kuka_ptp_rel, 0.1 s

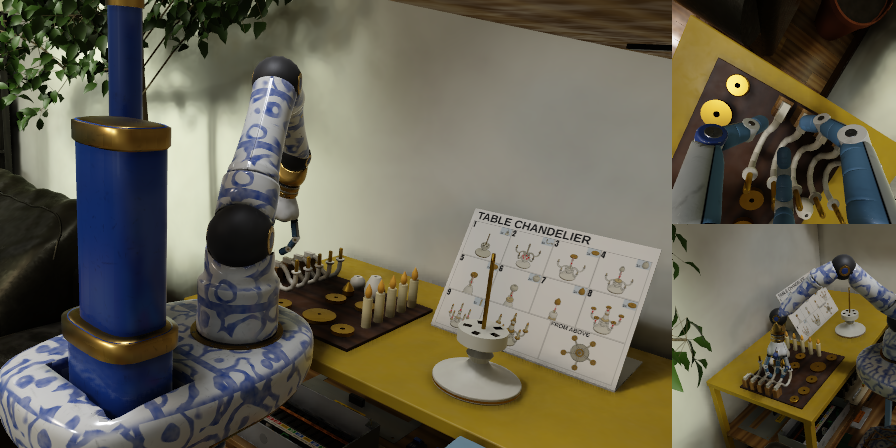R joints -33 36 1 94 18 43 21, 474 344 116, 0 26 -97, 100 1 0, 41, tips 0 -29 146, 25 14 146, -25 14 146. Torso joints 508. Base. Camera -631 -772 582, 75 62 -25, 65 -76 7

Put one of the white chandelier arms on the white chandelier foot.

PTP_REL {A1 0.11, A2 0.37, A3 0.10, A4 0.13, A5 0.08, A6 -0.47, A7 -0.20}
GRIP(41.8)
